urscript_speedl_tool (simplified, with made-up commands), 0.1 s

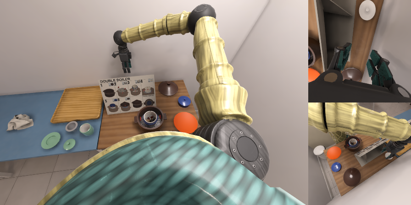R -214 579 757, 0 100 0, -1 0 100, 56. Head -35 54. Camera 850, 0 81 58, 100 0 0

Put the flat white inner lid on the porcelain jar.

speedl(in_tool([0.189, 0.011, 0.095, 0.08, -0.07, -0.33]), a=5)
rq_move(129)
set_head([0.00, 0.00])
